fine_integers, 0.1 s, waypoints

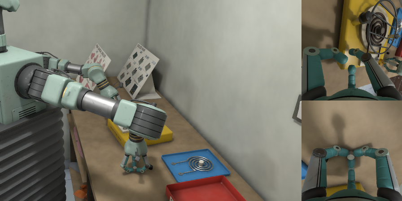R 277 -430 2, 0 0 -100, -12 99 0, 16, tips 0 -17 132, 13 6 132, -15 7 133. L 542 -165 80, 13 -57 -81, 18 -79 59, 10, tips 0 -1 146, 16 -9 108, -17 -9 108. Base. Camera -585 -945 756, 81 44 -40, 50 -86 8
27737,-42996,203,1830,-31341,-19,1579,0,-1721,13237,1269,629,13232,-1464,719,13264,54247,-16475,8018,25015,2864,931,979,0,-63,14620,1628,-946,10847,-1676,-942,10790,0,0,0

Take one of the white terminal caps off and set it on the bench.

27799,-42945,1316,1805,-31348,36,2324,0,-2122,13235,1723,932,13232,-1817,967,13265,54275,-16469,7987,25033,2792,857,1019,0,-40,14632,1596,-919,10924,-1689,-943,10782,-20,-14,-1
